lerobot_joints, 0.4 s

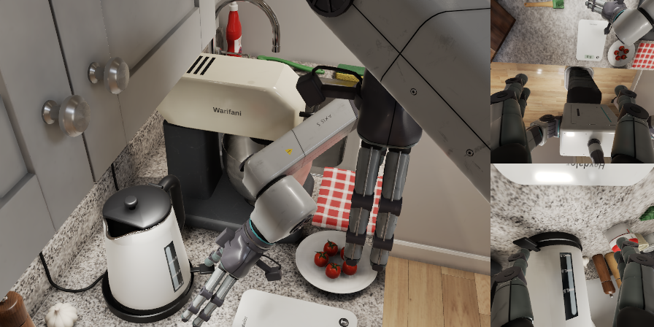R joints 134 16 -128 81 -80 40 149, 720 2 80, 58 21 -79, -14 98 16, 126, tips 0 -75 145, 12 74 147, -12 74 147. L joints 166 22 -122 63 -37 115 -53, 473 131 464, 0 0 -100, 0 -100 0, 126, tips 0 75 145, 12 -74 147, -12 -74 147. Torso joints 187. Camera 499 515 790, 21 -76 -61, -96 -27 0
{"right_j1.pos": 133.7, "right_j2.pos": 16.2, "right_j3.pos": -127.9, "right_j4.pos": 80.7, "right_j5.pos": -79.7, "right_j6.pos": 40.0, "right_j7.pos": 148.5, "right_grip.pos": 100, "right_thumb_x.pos": 0.0, "right_thumb_y.pos": -75.4, "right_thumb_z.pos": 145.4, "right_index_x.pos": 11.5, "right_index_y.pos": 73.6, "right_index_z.pos": 146.7, "right_middle_x.pos": -11.5, "right_middle_y.pos": 73.7, "right_middle_z.pos": 146.7, "left_j1.pos": 165.9, "left_j2.pos": 22.1, "left_j3.pos": -121.7, "left_j4.pos": 63.5, "left_j5.pos": -37.3, "left_j6.pos": 115.2, "left_j7.pos": -53.5, "left_grip.pos": 100, "left_thumb_x.pos": 0.0, "left_thumb_y.pos": 75.1, "left_thumb_z.pos": 145.4, "left_index_x.pos": 11.5, "left_index_y.pos": -74.1, "left_index_z.pos": 146.5, "left_middle_x.pos": -11.5, "left_middle_y.pos": -74.1, "left_middle_z.pos": 146.5, "t1.pos": 187.0}

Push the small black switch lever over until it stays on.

{"right_j1.pos": 132.4, "right_j2.pos": 15.4, "right_j3.pos": -128.9, "right_j4.pos": 80.7, "right_j5.pos": -81.5, "right_j6.pos": 38.3, "right_j7.pos": 150.4, "right_grip.pos": 100, "right_thumb_x.pos": 0.0, "right_thumb_y.pos": -75.1, "right_thumb_z.pos": 145.7, "right_index_x.pos": 11.5, "right_index_y.pos": 73.6, "right_index_z.pos": 146.8, "right_middle_x.pos": -11.5, "right_middle_y.pos": 73.6, "right_middle_z.pos": 146.8, "left_j1.pos": 165.8, "left_j2.pos": 22.0, "left_j3.pos": -121.7, "left_j4.pos": 63.4, "left_j5.pos": -37.3, "left_j6.pos": 115.2, "left_j7.pos": -53.5, "left_grip.pos": 100, "left_thumb_x.pos": 0.0, "left_thumb_y.pos": 75.1, "left_thumb_z.pos": 145.4, "left_index_x.pos": 11.5, "left_index_y.pos": -74.1, "left_index_z.pos": 146.5, "left_middle_x.pos": -11.5, "left_middle_y.pos": -74.1, "left_middle_z.pos": 146.5, "t1.pos": 187.0}
